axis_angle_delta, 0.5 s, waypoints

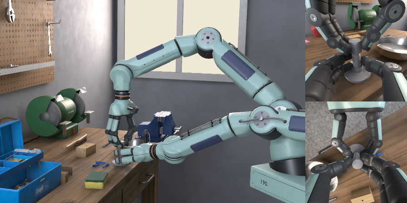R 484 -682 89, 0 0 -100, 97 23 0, 16, tips 0 -20 176, 15 19 178, -15 20 177. L 485 -675 38, 30 -92 -26, -95 -32 1, 15, tips 0 20 176, 15 -16 178, -15 -19 177. Camera 1317 1010 573, -49 -86 -17, -87 50 2

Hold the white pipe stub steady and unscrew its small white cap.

right position: 0.2 -0.2 0.0; rotation: 0.00 0.00 1.00 50.7; gripper: 0.2; thumb: 0.0 0.8 -0.3; index: 0.0 -0.6 -0.3; middle: 0.0 -0.5 -0.1
left position: -0.1 0.0 0.0; rotation: -0.77 -0.26 -0.58 0.2; gripper: 0.0; thumb: 0.0 -2.7 -1.3; index: 0.0 2.0 -0.9; middle: 0.0 2.3 -1.0
